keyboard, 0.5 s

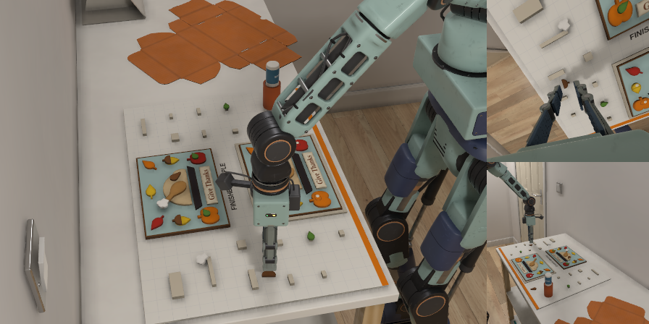R 43 957 828, 1 100 1, 0 -1 100, 31. Base. Camera 1018, 0 66 75, 100 1 0

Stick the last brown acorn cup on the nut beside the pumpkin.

> f7 s1 q1
